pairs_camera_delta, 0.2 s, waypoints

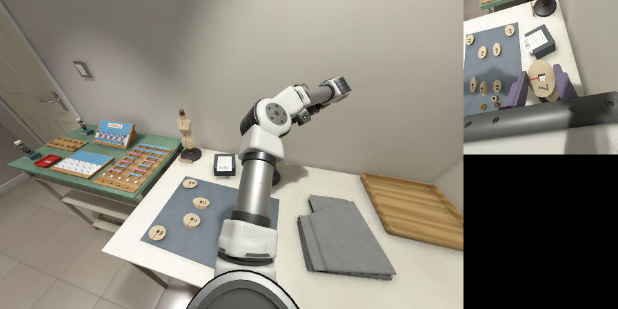R 201 -123 655, -68 42 60, 26 -62 74, 41. Base. Head 9 40. Camera 652, 0 -76 -65

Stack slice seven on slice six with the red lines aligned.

position x=+0 y=+12 z=+10 rotation rx=+0.0 ry=-0.3 rz=-0.3 grip=-10 | base forward=+0 left=+0 turn_left=+0.0
